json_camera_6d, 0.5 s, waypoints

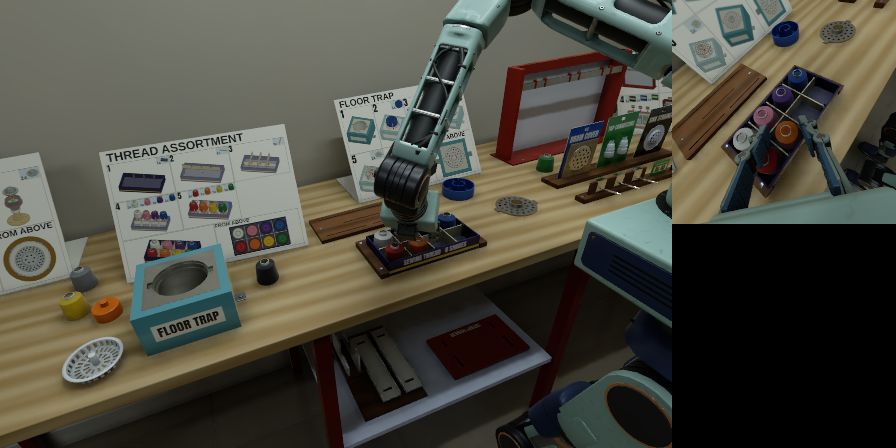R 175 19 834, 27 29 92, 94 11 -32, 50. Base. Camera 1339, -8 -85 -52
{"arm": {"position": [0.175, 0.019, 0.834], "rotation": [0.195, -0.950, 0.244, 0.942, 0.112, -0.316], "gripper": 0.050}, "base": [0.000, 0.000, 0.000]}

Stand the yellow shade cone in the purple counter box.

{"arm": {"position": [0.171, -0.031, 0.803], "rotation": [0.196, -0.949, 0.245, 0.941, 0.113, -0.318], "gripper": 0.050}, "base": [0.000, 0.000, 0.000]}
